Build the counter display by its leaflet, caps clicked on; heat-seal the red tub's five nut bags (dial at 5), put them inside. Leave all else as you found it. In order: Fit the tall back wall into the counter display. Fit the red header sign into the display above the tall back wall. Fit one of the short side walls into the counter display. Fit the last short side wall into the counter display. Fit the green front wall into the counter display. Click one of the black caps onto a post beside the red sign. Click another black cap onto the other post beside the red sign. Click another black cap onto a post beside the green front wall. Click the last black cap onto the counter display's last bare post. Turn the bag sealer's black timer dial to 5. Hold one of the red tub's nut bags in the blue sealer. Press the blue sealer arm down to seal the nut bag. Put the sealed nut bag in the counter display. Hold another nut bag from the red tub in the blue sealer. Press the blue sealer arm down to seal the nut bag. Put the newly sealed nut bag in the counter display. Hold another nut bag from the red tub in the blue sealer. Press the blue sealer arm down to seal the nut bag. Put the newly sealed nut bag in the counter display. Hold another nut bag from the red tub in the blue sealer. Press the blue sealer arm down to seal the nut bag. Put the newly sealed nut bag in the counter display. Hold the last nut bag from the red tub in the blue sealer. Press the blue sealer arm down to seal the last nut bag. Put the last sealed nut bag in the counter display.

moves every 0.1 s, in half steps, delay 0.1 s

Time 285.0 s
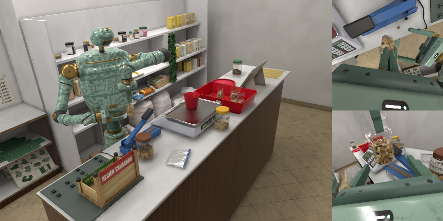C526 R419688623596503529529500404100e306698646 L432671627500600500404500471002e489609671

hold
hold
hold
hold
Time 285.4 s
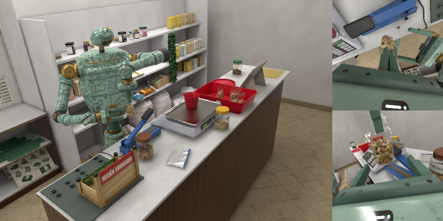C526 R419688623596503529529500404100e306698646 L432671627500600500404500471002e489609671

hold
hold
hold
hold
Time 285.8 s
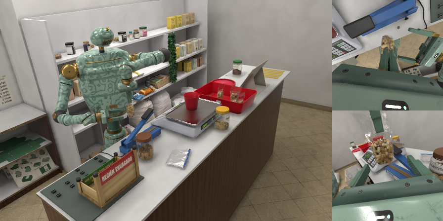C526 R419688623596503529529500404100e306698646 L432671627500600500404500471002e489609671

hold
hold
hold
hold
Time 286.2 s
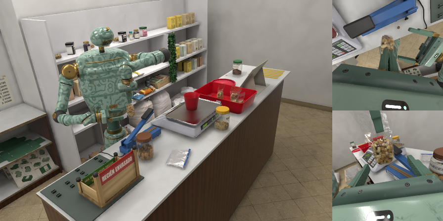C526 R419688623596503529529500404100e306698646 L432671627500600500404500471002e489609671

hold
R518498509
R537496516
R551494521
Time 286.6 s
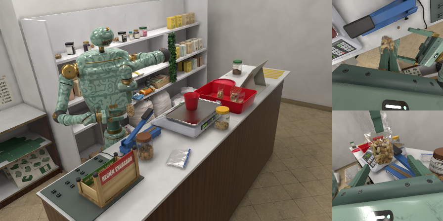C526 R421688624596503529529500404100e309699645 L432671627500600500404500471002e489609671

R555494521
R555496523
R553494523
R545494519
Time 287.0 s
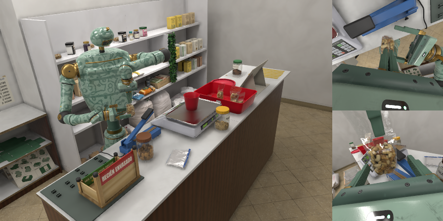C526 R434686629596503529529500404100e318700645 L432671627500600500404500471002e489609671

R535498514
R518498507
R506498504
hold
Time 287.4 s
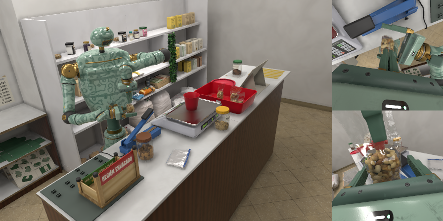C526 R439686631596503529529500404100e322701645 L432671627500600500404500471002e489609671

R498500502500500500460
R498500500500500500460
R500500500500502500460
R500498500500502500488
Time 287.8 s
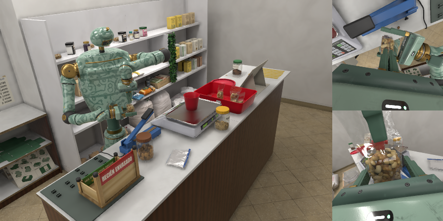C526 R439686631596503529529500404059e322701645 L432671627500600500404500471002e489609671

R500498502500500500500
hold
hold
hold
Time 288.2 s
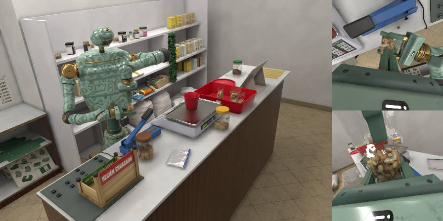C526 R439686631596503529529500404056e322701645 L432671627500600500404500471002e489609671

L500500502500500500538
hold
hold
hold
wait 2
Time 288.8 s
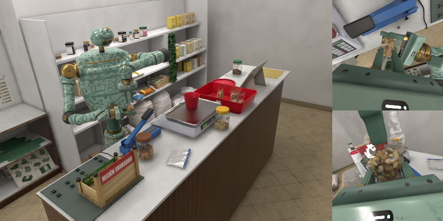C526 R439686631596503529529500404055e322701645 L432671627500600500404500471040e489609671

hold
hold
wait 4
L500468500
L500436500
